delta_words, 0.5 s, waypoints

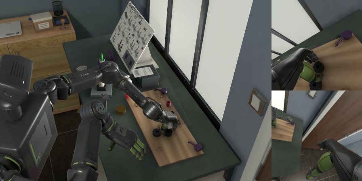R -34 903 716, 0 100 0, 99 0 -15, 96, tips 15 -12 123, 21 106 124, 4 106 125, -13 107 122, -28 104 102. L 163 1150 1032, 0 100 1, -79 1 -61, 51, tips 15 -14 125, 21 -80 125, 4 -80 125, -12 -81 122, -28 -82 110. Base. Camera 1183, 0 65 76, 100 0 0

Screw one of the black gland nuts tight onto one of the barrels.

R right 0 tipaway 0 L right 1 down 6 close 28t500492500i500510500m500510500r500510500l500505500 B500500500
